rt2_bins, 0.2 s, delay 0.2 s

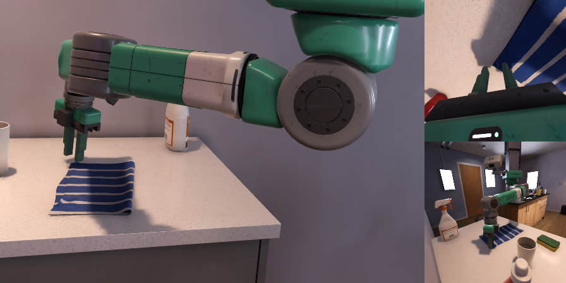R 387 557 940, 6 13 -99, -41 -90 -14, 30. Base. Camera -661 20 1306, 95 19 -27, 21 -97 7

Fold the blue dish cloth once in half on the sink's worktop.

0 112 118 158 128 128 128 137 128 128 128
